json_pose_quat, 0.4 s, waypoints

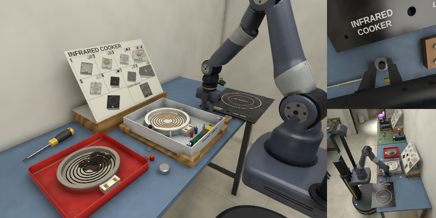R 434 -95 3, -1 0 -100, -100 -1 1, 26. Base. Camera 41 719 466, 57 -69 -45, -77 -63 0
{"arm": {"position": [0.434, -0.095, 0.003], "rotation": [0.001, 0.709, -0.705, -0.003], "gripper": 0.026}, "base": [0.000, 0.000, 0.000]}

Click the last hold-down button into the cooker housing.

{"arm": {"gripper": 0.000}}
